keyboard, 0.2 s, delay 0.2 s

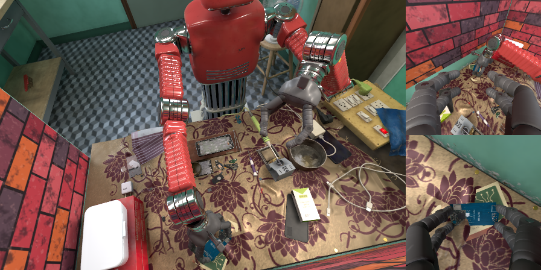R -43 720 68, 22 94 -24, -72 0 -69, 77, tips 18 -44 147, 18 50 146, -18 49 147, -18 -47 147. L 135 453 271, -49 50 -71, -82 0 57, 50, tips 18 33 147, 18 -33 147, -18 -33 147, -18 33 147. Camera 744, -9 84 54, 99 11 0

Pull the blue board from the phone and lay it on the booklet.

R> z14 thumb 0 -1 0 index 0 1 0 middle 0 1 0 ring 0 -2 0
